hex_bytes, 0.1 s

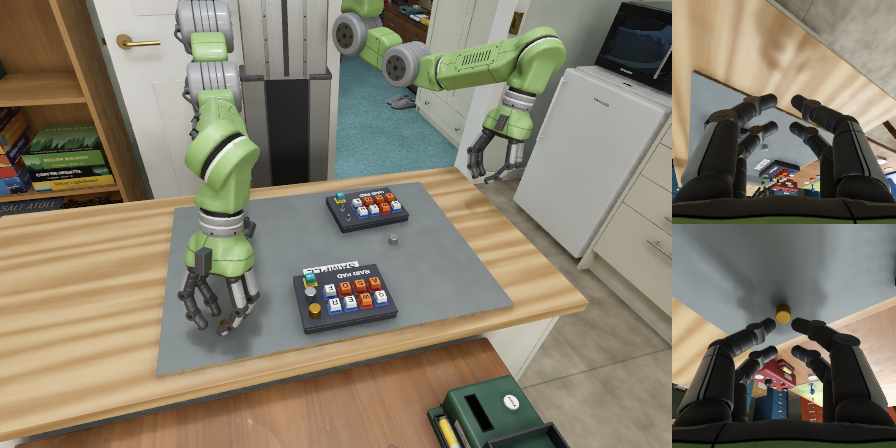R -159 490 369, -9 95 -29, 96 0 -30, 16, tips 19 -16 147, 18 16 146, -18 16 146, -18 -16 147. L 354 434 735, -17 97 -17, 70 0 -72, 14, tips 18 15 147, 18 -15 147, -18 -15 147, -18 15 147. Base. Camera 546, 3 63 78, 100 -4 0

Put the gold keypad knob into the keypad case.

8027FC8268077FB80FDEE800800800800800800800800800800800800800800800800800800E28800800800800800800800800800800800800800800800
